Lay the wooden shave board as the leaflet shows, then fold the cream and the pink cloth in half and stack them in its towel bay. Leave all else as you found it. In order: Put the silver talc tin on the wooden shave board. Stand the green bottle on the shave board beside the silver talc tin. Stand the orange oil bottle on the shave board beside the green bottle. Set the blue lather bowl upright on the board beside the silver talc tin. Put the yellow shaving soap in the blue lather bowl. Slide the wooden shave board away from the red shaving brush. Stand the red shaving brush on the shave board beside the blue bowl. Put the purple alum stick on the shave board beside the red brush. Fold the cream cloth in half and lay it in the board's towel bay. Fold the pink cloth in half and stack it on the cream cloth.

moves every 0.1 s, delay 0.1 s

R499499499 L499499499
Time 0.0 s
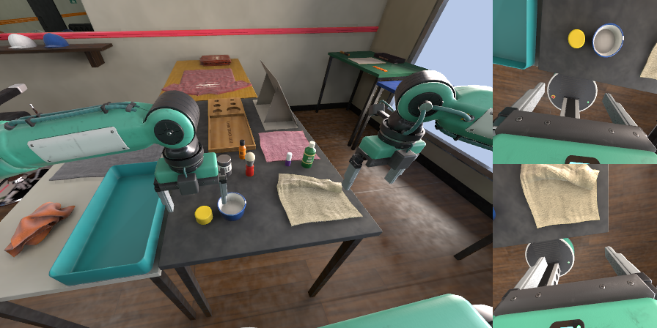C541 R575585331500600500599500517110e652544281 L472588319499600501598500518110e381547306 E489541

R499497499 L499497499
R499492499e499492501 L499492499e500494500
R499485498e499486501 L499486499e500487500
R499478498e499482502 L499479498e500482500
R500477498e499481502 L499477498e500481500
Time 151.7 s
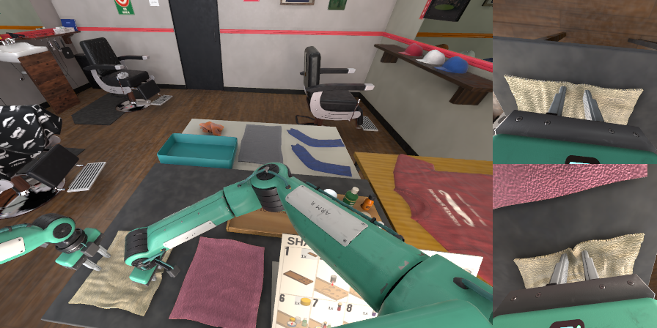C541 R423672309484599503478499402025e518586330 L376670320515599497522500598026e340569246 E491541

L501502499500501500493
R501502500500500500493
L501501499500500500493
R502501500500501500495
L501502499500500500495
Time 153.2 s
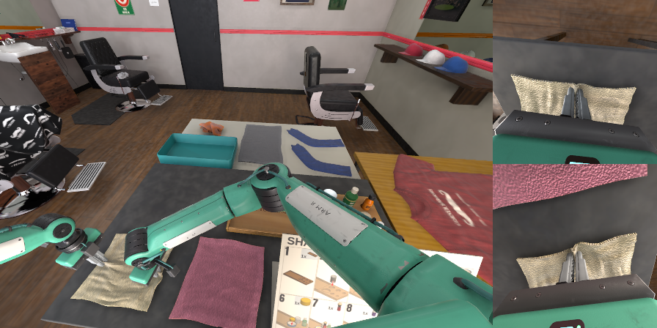C541 R423671309484599503478500402004e518586330 L376670320515599497522500597004e340569246 E491541

R502476499 L500477499
R502465498 L500467499
R503457498 L500459500
R504455499 L501456501
R512457505500500499500 L510458506
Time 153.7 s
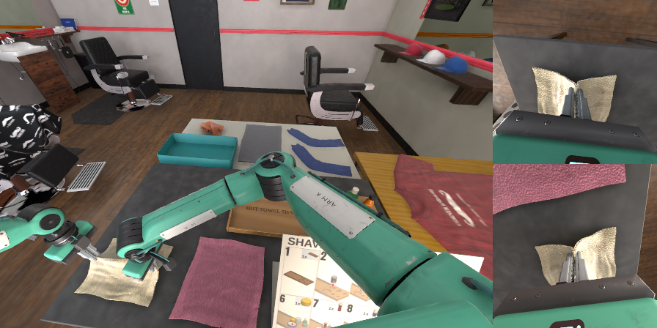C541 R424655309484599504478500402004e521575334 L376654320515599497522500597004e339564239 E491541

R522463511 L520465511
R532474517500500500500 L530475517e504494525
R538484522500499500500 L538483522
R541489524 L541488523500499500500
R541491523 L541491522
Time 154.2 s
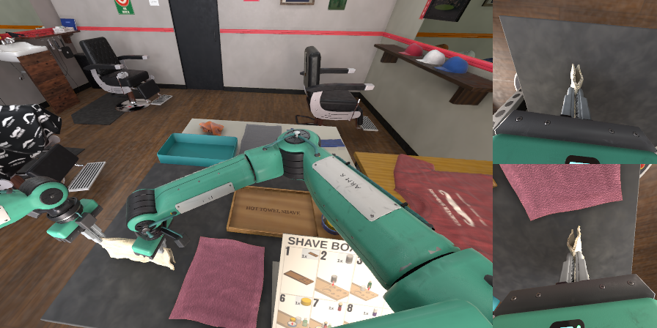C541 R439639318484599504479500402004e539566341 L390639328515599496522500598004e341561252 E491541

R541492522500499500500 L540493522501499500500
R541493522 L540493522501499500500
R541494523 L541494522500499500500e517498540
R541494523500499499500 L541495523500499500500
R542495523 L541495523
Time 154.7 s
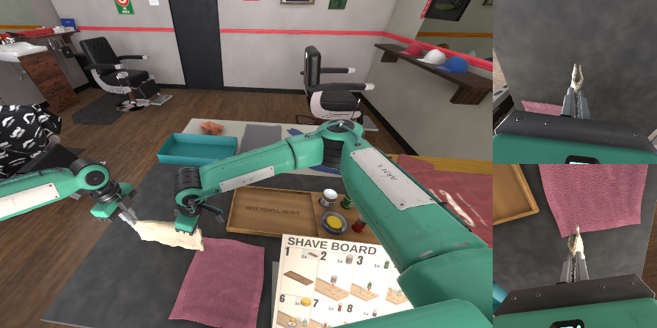C541 R461636331484599504480501402004e564562344 L412636341515599497521500598004e350561272 E491541

R542495523499499499500e541494497 L541495522500499500500
R541496523e541494496 L541496522500498500500
R541497523500499500500e540496493 L541497523
R541497523e541498492 L540497523501499500500
R541496524500499500500e538497490 L541495523
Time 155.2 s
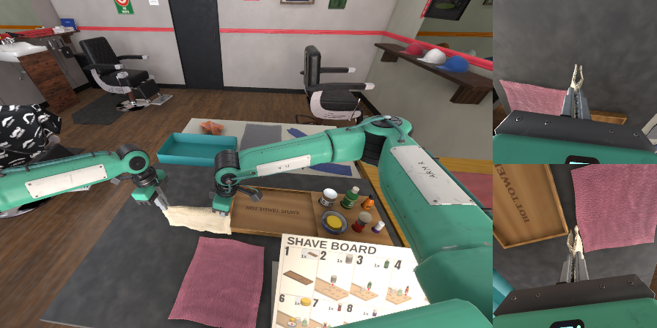C541 R484634345485599503482500402004e587560340 L435635354516599497519500598004e364562292 E491541

R541498523e536498489 L541498521500499500500
R541496524500499500500 L541496523
R541499523 L540499522501499500500
R540498523500499500500 L540498523501498500500
R540498523 L540498523e540502526
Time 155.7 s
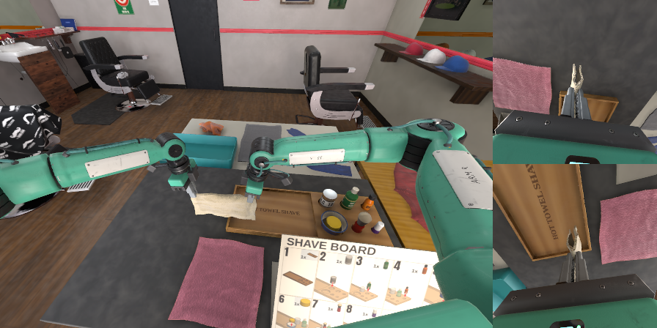C541 R507633358484599503483500401004e606559332 L457633367515599497517500599004e382564307 E491541

R541498524500499500500 L540499523e543501525
R540498523 L540499522501499500500
R540499523500499499500 L540499522
R540500523 L539500522501499500500
R540500524500499500500 L539500522
